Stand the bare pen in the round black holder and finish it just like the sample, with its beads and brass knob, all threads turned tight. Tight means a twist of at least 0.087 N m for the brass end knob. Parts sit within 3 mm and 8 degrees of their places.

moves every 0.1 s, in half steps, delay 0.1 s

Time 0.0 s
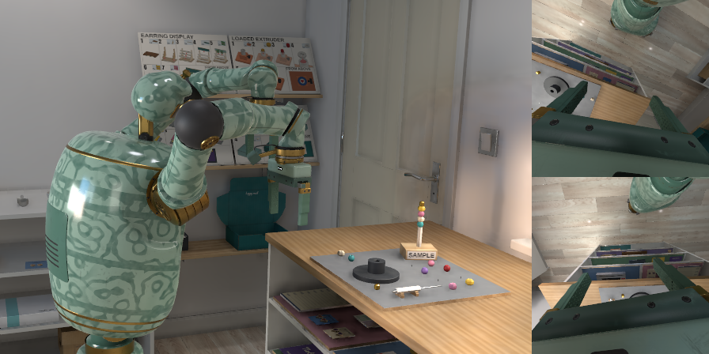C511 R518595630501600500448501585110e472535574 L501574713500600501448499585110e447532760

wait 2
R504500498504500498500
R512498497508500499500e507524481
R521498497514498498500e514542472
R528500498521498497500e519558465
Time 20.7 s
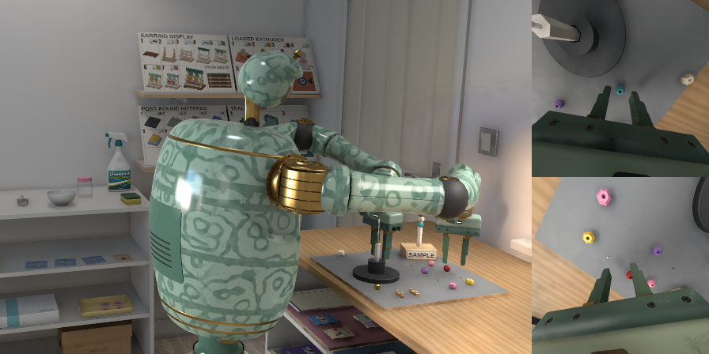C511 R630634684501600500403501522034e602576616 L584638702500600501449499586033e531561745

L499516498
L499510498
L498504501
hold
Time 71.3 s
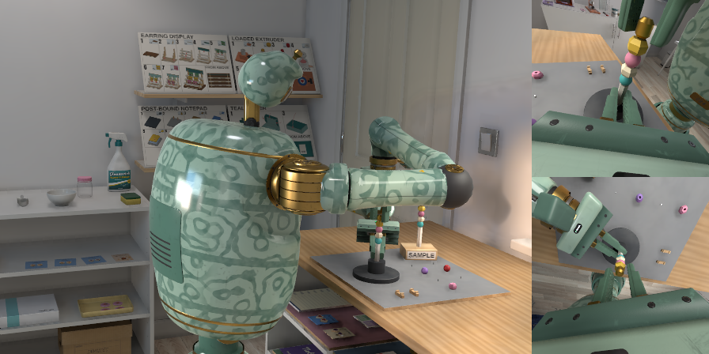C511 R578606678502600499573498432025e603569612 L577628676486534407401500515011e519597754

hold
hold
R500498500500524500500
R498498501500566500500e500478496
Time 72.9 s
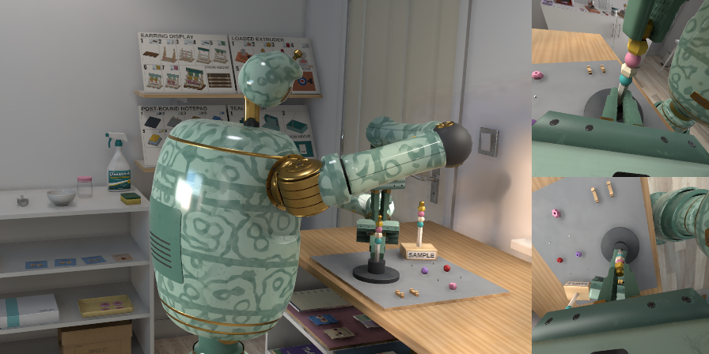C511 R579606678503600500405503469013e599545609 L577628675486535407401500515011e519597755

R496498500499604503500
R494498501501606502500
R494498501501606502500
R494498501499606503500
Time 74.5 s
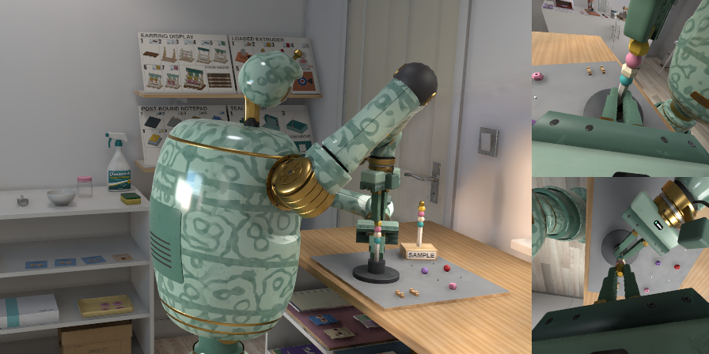C511 R579606678504600499569499573013e581516615 L577628676486533407401502515011e519598755

hold
hold
R497500499501492502500
R499500498500456500500
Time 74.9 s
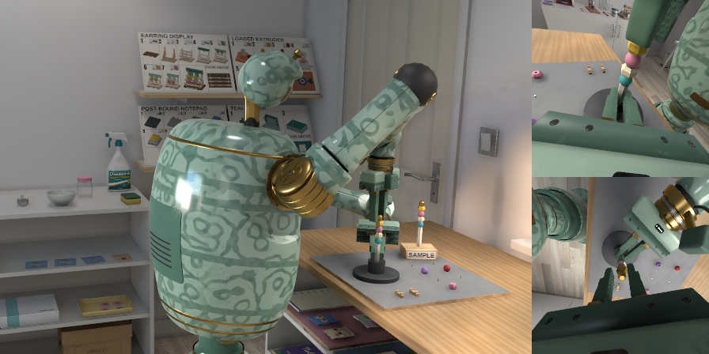C511 R579606678503600499568499573025e581516615 L577628676486534407401500515011e519597754

R499498498500418500500
R499498498500400500500
R501498497502396499500
R501500497502394499500
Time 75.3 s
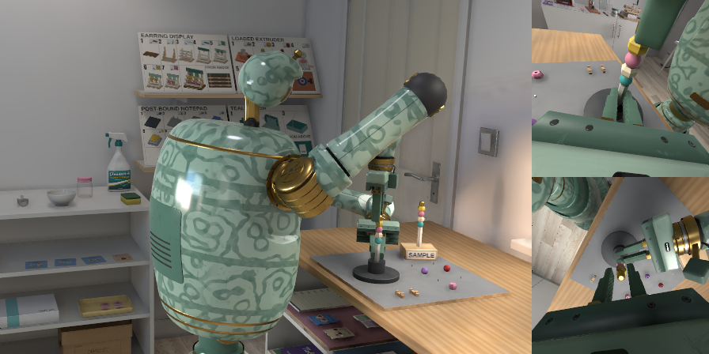C511 R578606678502600499524500597025e587522613 L577628676486534407401500515011e519597754

R502500499500396500500
R500500500500396500500
R499500498499396498500
R499500498499396498500
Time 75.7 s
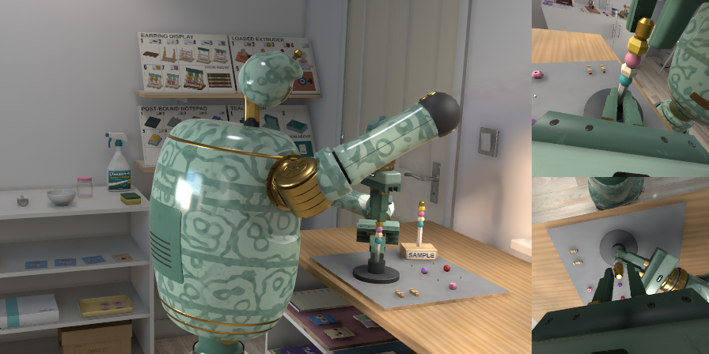C511 R578606678502600499449502586025e593532610 L577628676486534407401500515011e519597754

R501498497500396500500
R502498499500396500500
R500500500500394500500
R499500498500396500500
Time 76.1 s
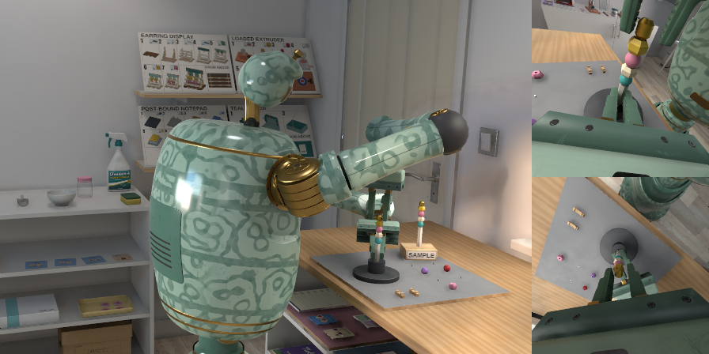C511 R578606678502600499403503524025e598541609 L577628676486534407401500515011e519597754

R501500497500396500500
R501500497502396499500
R500500500502396499500
R499500498499396498500
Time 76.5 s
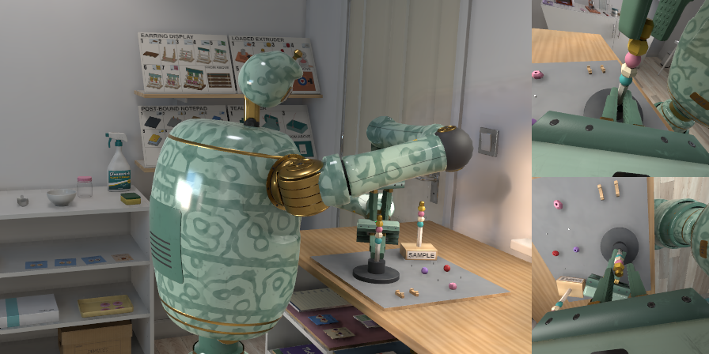C511 R578606678502600499414501449025e601550609 L577628676486534407401500515011e519597754

R499500498499396498500
R500500500500396500500
R500500500500394500500
R499500498500396500500
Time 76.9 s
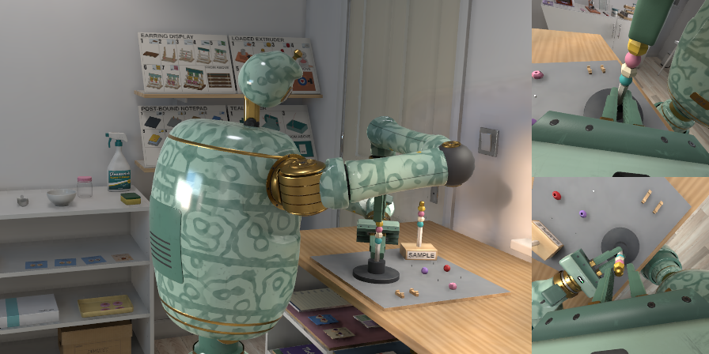C511 R578606678502600499475500403025e602558610 L577628676486534407401500515011e519597754

R499500498500396500500
R499500498500396500500e502548510
R499500498500402500500
R502500499502440499500
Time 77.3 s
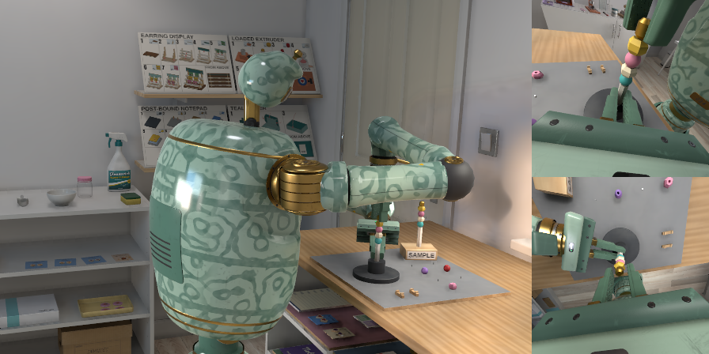C511 R578606678502600499551498414025e603566612 L577628676486534407401500515011e519597754

R500500500502478499500
hold
R499498498500500500475
R499498498
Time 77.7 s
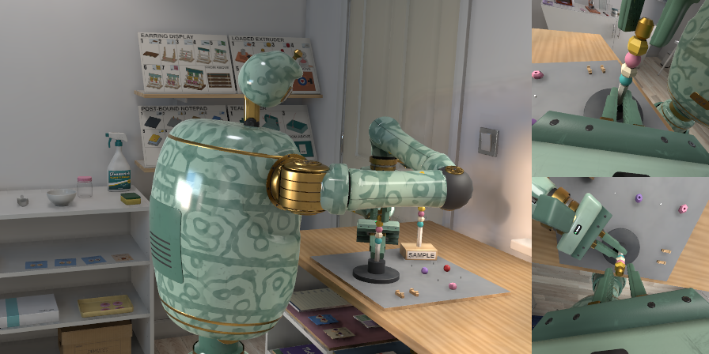C511 R578606678502600500572498431025e603570613 L577628676486534407401500515011e519597754

hold
hold
R500498500499508498500
R500498500500544500500
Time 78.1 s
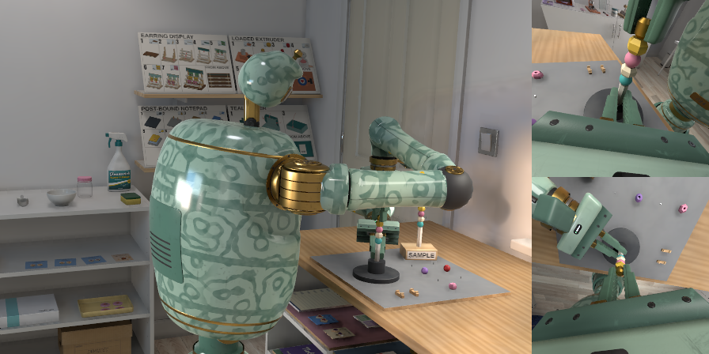C511 R578606678502600500572498431013e603570612 L577628676486534407401500515011e519597754

R498498501500584500500
R498498501500602500500
R498498501500604500500
R498498501500604500500e497462493
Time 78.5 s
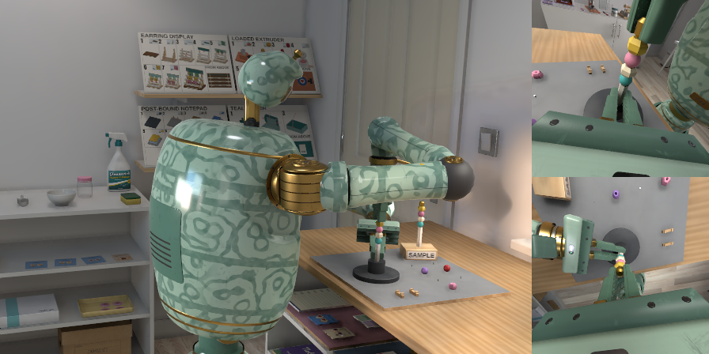C511 R578606678503600499529499404013e603563611 L577628676486535407401499515011e519597754

R497498499500606500500
R497498499501604502500
R497498499501604502500
R497498499498606501500
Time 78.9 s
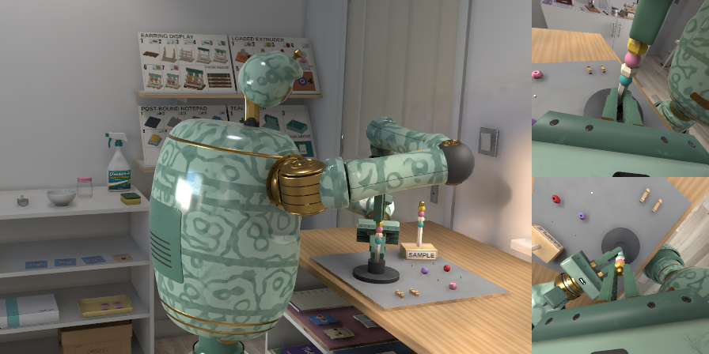C511 R578606678503600499453501412013e602555610 L577628675486535407401500515011e519597754

R497498499498604501500
R497498499501604502500e489464496
R496498500501604502500
R496498500499606503500
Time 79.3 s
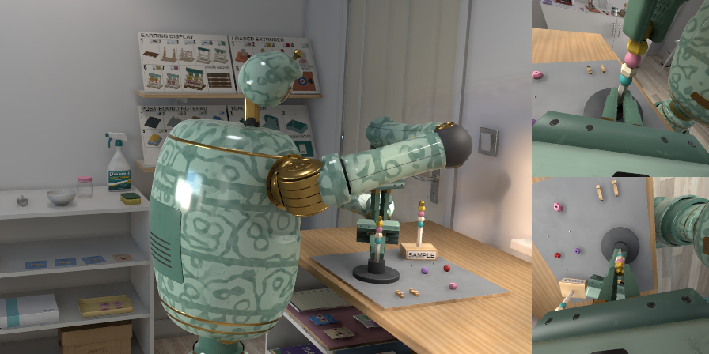C511 R579606678503600500404503471013e600546609 L577628675486535407401500515011e519597754

R494498501499606503500
R493498499499604503500 L502498499
R493498499499604503500
R493498499499604503500
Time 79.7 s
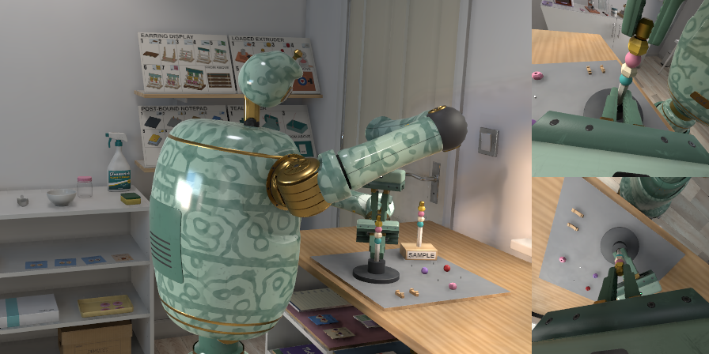C511 R579606678504600499412504547013e596537610 L577628676486535407401501515011e519597754

R494498501501604502500
R492498501502606504500
R492500501502606504500
R492500501502604504500
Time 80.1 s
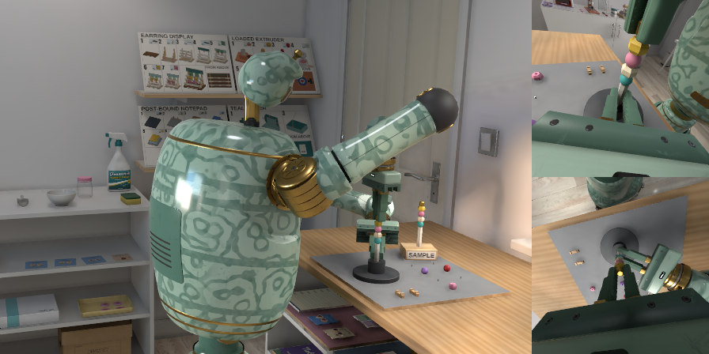C511 R579606678504600499471502596013e591528611 L577628676486534407401501516011e519597754

R490500502501606502500
R491500504501604502500
R491500504501596502500
R493500503502562504500
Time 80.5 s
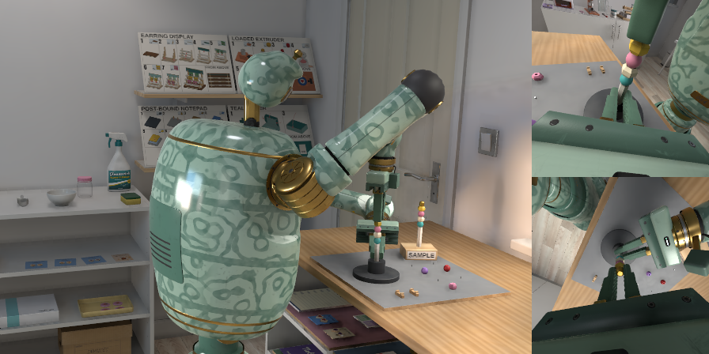C511 R579606678504600499547499588013e583519614 L577628676486534407401502516011e519598755

hold
R495500502501502502500
hold
R493500503501500502512
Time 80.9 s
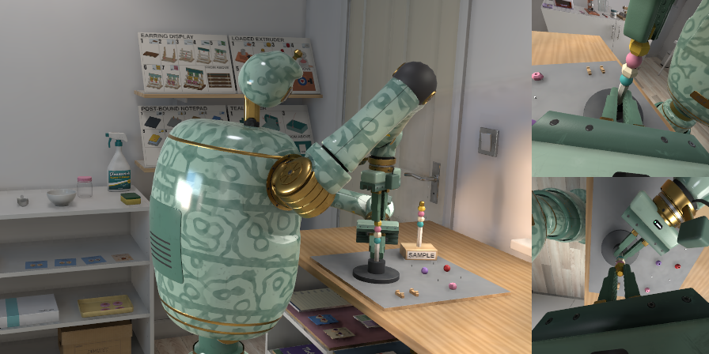C511 R579606678503600499570499572013e580516615 L577628676486533407401502516011e519598754

hold
hold
hold
R499500498500492500500
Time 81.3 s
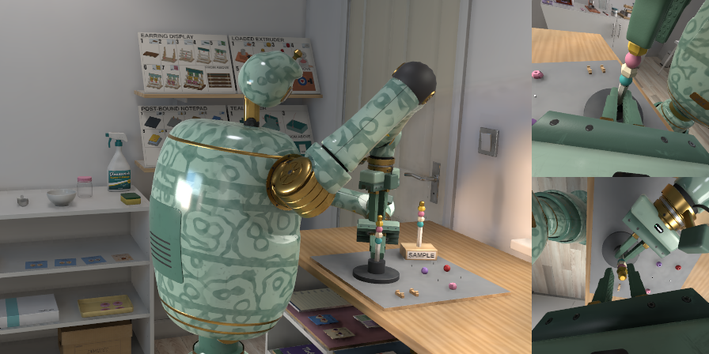C511 R578606678503600499570499571025e580516616 L577628676486535407401500515011e519597754

R499500498500456500500
R499498498500416500500
R501498497500398500500
R501498497502396499500
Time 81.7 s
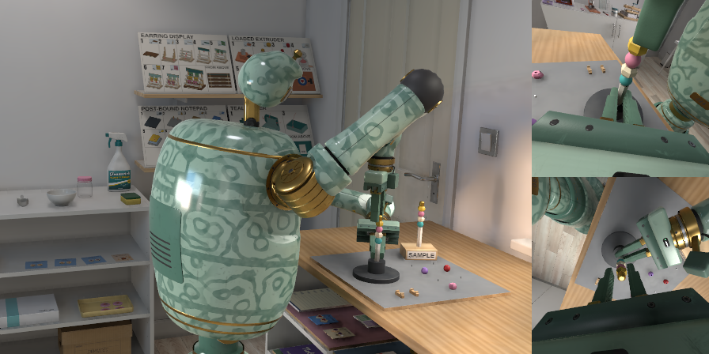C511 R578606678502600499535500594025e584519614 L577628676486535407401500515011e519597754

R501500497502394499500
R501500497500396500500
R501500497500396500500
R500498500499396498500
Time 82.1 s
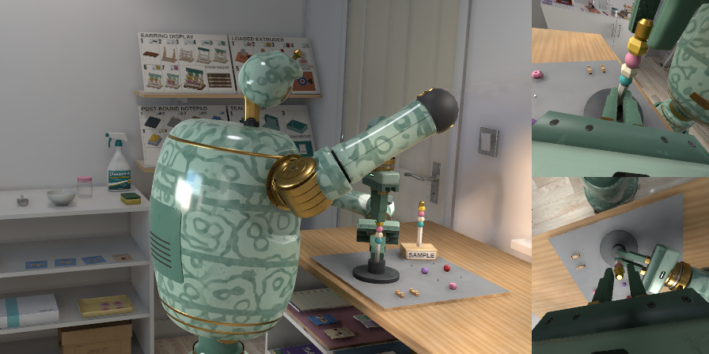C511 R578606678502600499459502591025e592529611 L577628676486535407401500515011e519597754

R499500498499396498500
R499500498500394500500
R501500497500396500500
R502498499500396500500
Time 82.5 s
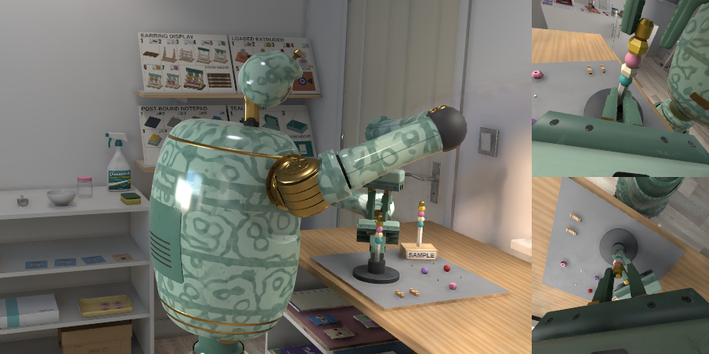C511 R578606678502600499407503536025e597538610 L577628676486535407401500515011e519597754

R502500499500396500500
R501500497500394500500
R499500498502394499500
R499500498502396499500
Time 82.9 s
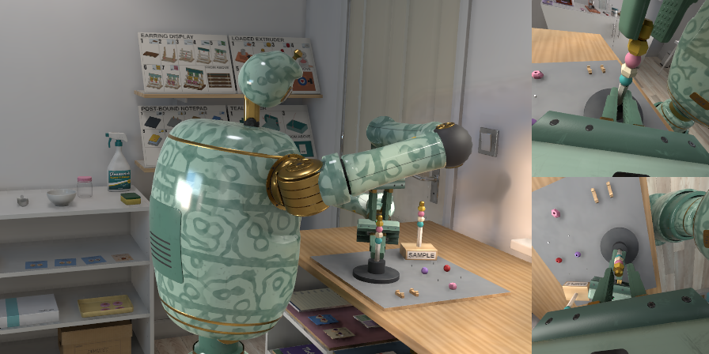C511 R578606678502600499409502459025e600547609 L577628676486535407401500515011e519597754

R499500498500396500500
R499500498499396498500
R502500499499394498500
R501500497500396500500
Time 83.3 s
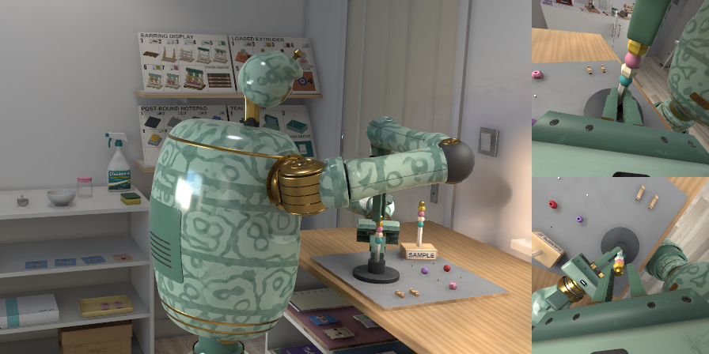C511 R578606678503600499464500407025e602555610 L577628676486535407401500515011e519597754

R499500498500396500500e505544506
R499500498500396500500
R500500500500396500500
R500500500500404500500
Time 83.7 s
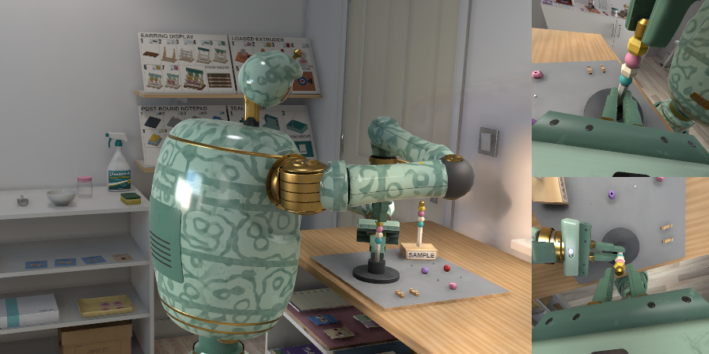C511 R578606678502600499540498408025e603564611 L577628676486535407401500515011e519597754

R499500498500438500500
hold
hold
R500498500500500500476
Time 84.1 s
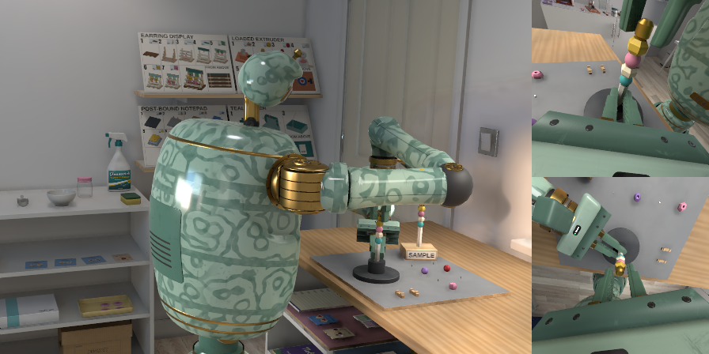C511 R578606678502600499571497429025e603568613 L577628676486535407401500515011e519597754

hold
hold
R499500498
R499500498502508499500
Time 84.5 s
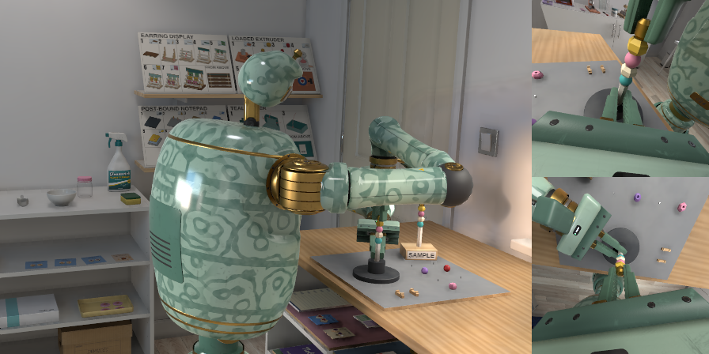C511 R578606678502600499571497429013e603568613 L577628676486534407401500515011e519597754

R499500498502544499500e500492496
R500498500500582500500
R498498501500602500500
R498498501500606500500
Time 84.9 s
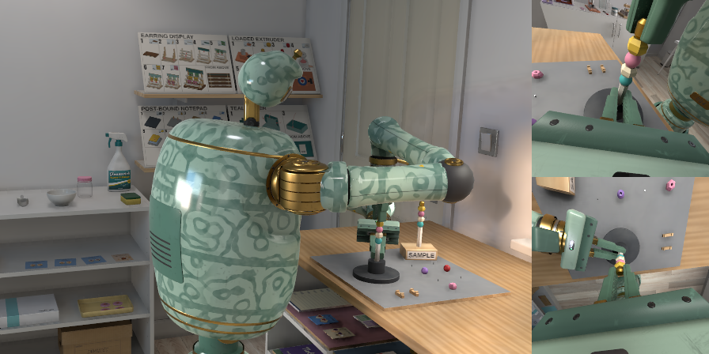C511 R578606678503600499537498407013e603566612 L578628676486535407401499515011e519597754

R497498499500606500500e497462493
R497498499500606500500
R497498499500606500500
R497498499501606502500
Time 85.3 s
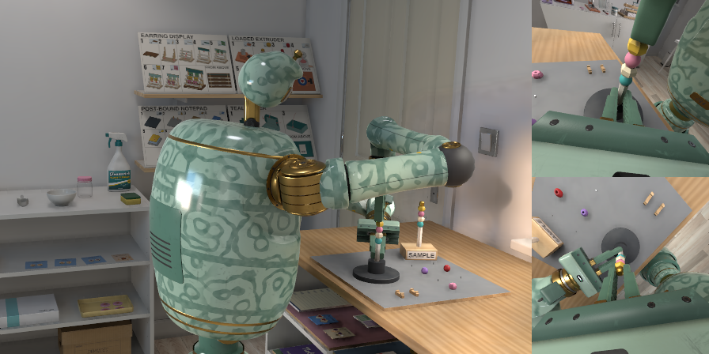C511 R579606678503600499460500408013e602557610 L577628675486535408401500515011e519597754

R497498499501606502500
R497498499501604502500
R496498500500604500500
R496498500498604501500
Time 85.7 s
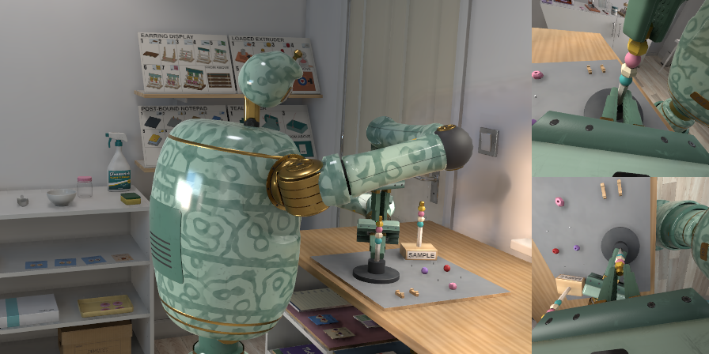C511 R579606678503600500407503464013e600548609 L577628675486536408401500515011e519597754

R495498498499606503500e487466501
R495498498501606502500
R493500499501606502500
R493500499500606504500
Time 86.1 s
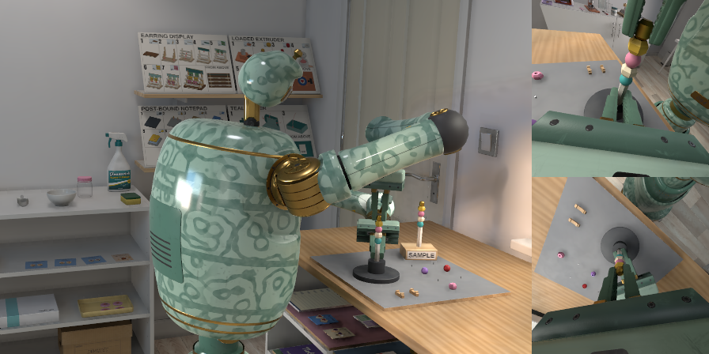C511 R579606678504600499405504531013e597539609 L577628675486535408401501515011e519597754

R492498501500604504500
R492500501502606504500
R492500501501604502500
R492500501502604504500
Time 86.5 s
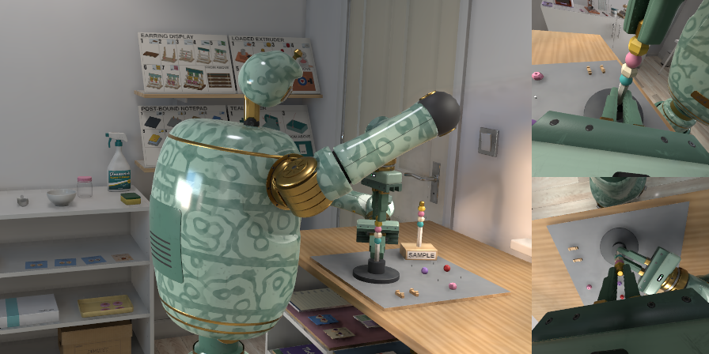C511 R579606678504600499455503589013e593530611 L577628676486535407401501516011e519597754

R492500501502604504500
R492500501502606504500
R490500502501606502500
R491500504501598502500
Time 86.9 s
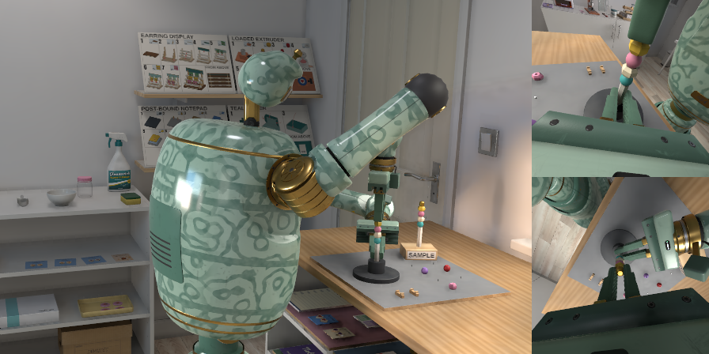C511 R579606678503600499540500592013e586521613 L577628676486534407401502516011e519597754

R493500503501562502500
R493500503501524502500
hold
hold
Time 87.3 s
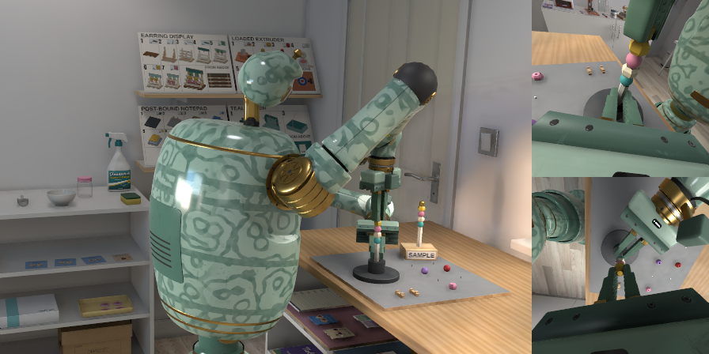C511 R579606678504600499571498570013e581516615 L577628676486533407401502516011e519598754

R493500503501498502512
hold
hold
R497500499501498502500
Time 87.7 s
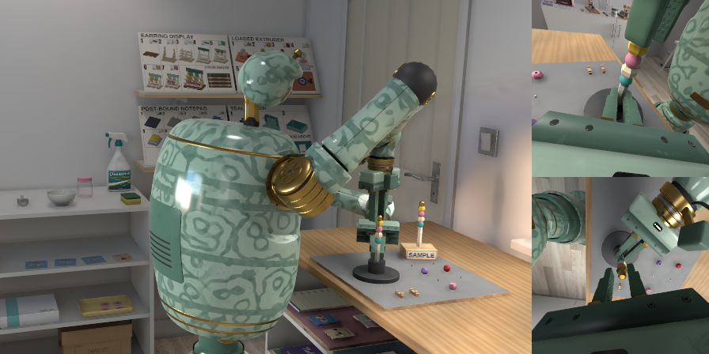C511 R578606678503600499571498570025e581516616 L577628676486535407401500515011e519597754

R499500498501492502500
R499498498500456500500
R499498498500416500500
R501500497500398500500
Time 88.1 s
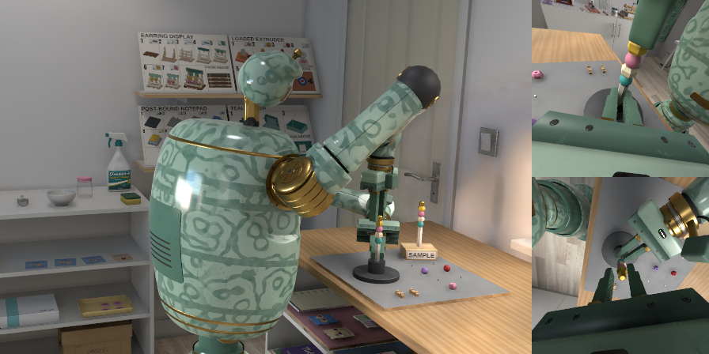C511 R578606678503600499561499579025e583518615 L577628676486535407401500515011e519597754

R501500497500394500500
R501498497502394499500
R501498497502394499500
R501500497500394500500
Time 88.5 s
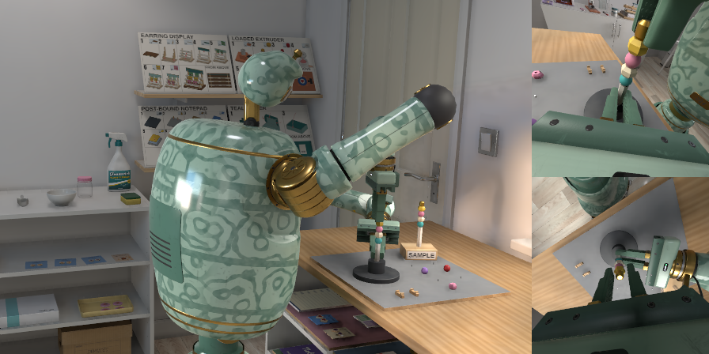C511 R578606678502600499488501599025e590527611 L577628676486535407401500515011e519597754

R501500497499394498500
R500500500499396498500
R499500498500396500500
R499500498500394500500
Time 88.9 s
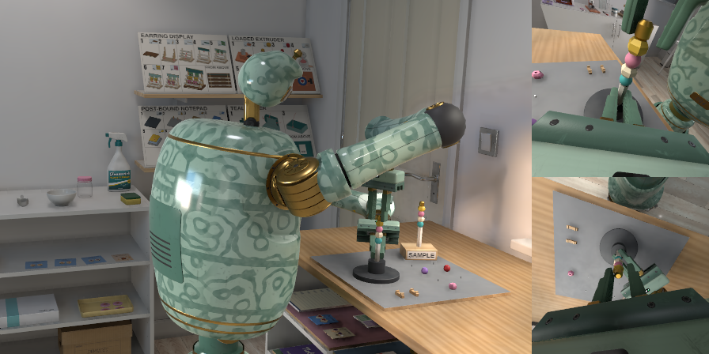C511 R578606678503600499421503562025e596536610 L577628676486535407401500515011e519597754

R501500497500394500500
R501498497500394500500
R499498498500396500500
R500500500502394499500
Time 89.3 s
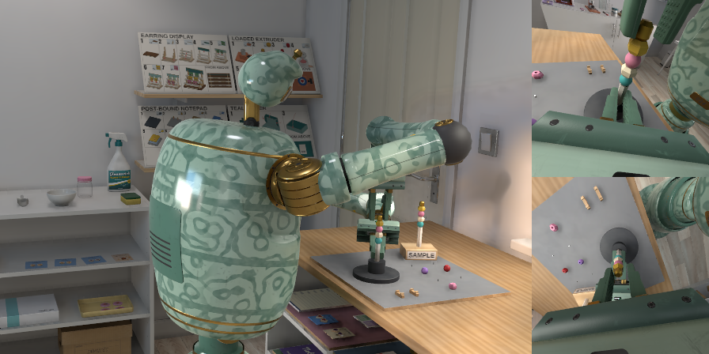C511 R578606678502600499403502478025e599545609 L577628676486535407401500515011e519597754

R500500500502394499500
R501500497499394498500
R501500497499396498500
R499500498500396500500
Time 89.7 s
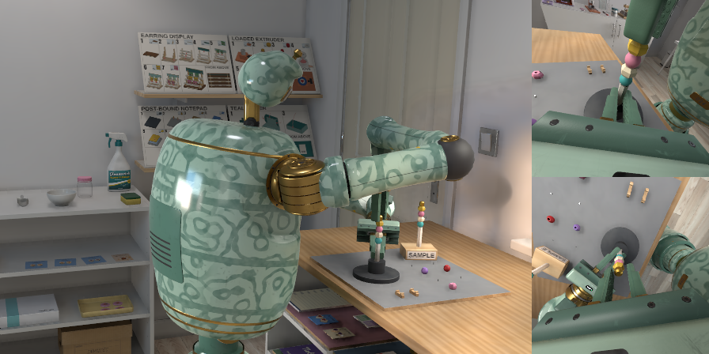C511 R578606678503600499447500415025e602553610 L577628676486535407401500515011e519597754

R499500498500394500500
R499500498500394500500
R501500497500394500500
R502500499500396500500e502546510
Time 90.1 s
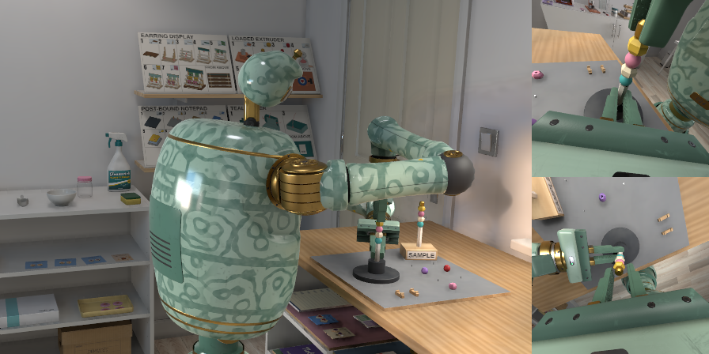C511 R578606678502600499514499401025e603562611 L578628676486535407401500515011e519597754

R500500500500402500500
R499500498502438499500
R499500498502478499500
hold
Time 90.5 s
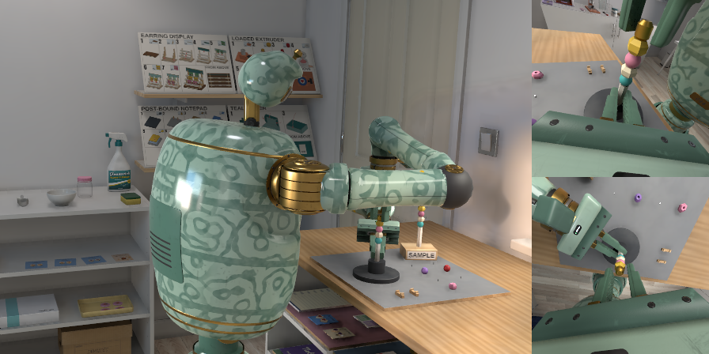C511 R578606678502600500572498431025e603570613 L578628676486535407401500515011e519597754

R500498500500502500476
hold
R499500498500500500500
R499500498
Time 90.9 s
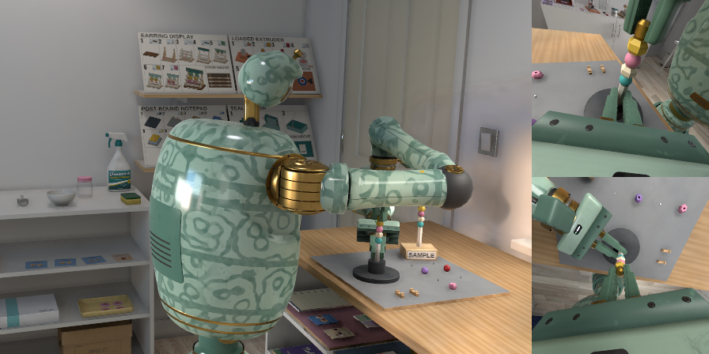C511 R578606678502600500572498431013e603570613 L578628676486535407401500515011e519597754

R499500498500508500500
R499498498500544500500
R497498499500582500500
R498498501498602501500e499462494
